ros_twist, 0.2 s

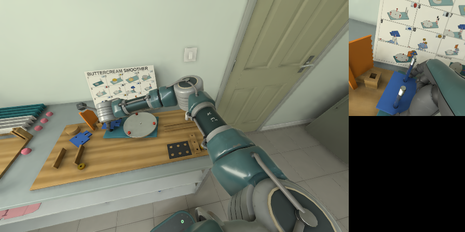R 666 60 63, 17 34 -92, 89 -46 -1, 54, tips 15 0 125, 15 93 126, 6 45 63, -10 43 56, -22 42 51. Base. Head -29 46. Camera 126 -41 552, 61 -33 -72, -48 -88 0

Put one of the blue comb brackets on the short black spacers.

twist: {linear: {x: -0.001, y: -0.001, z: -0.005}, angular: {x: 0.00, y: 0.00, z: 0.00}}
gripper: {position: 0.038}
thumb: {thumb_x: -0.001, thumb_y: -0.029, thumb_z: 0.003}
index: {index_x: 0.000, index_y: 0.026, index_z: 0.003}
middle: {middle_x: 0.000, middle_y: 0.000, middle_z: 0.000}
ring: {ring_x: 0.000, ring_y: 0.000, ring_z: 0.000}
little: {little_x: 0.000, little_y: 0.000, little_z: 0.000}
cmd_vel: {linear: {x: 0.000, y: 0.000}, angular: {z: 0.00}}
head: {pan: 0.00, tilt: 0.00}
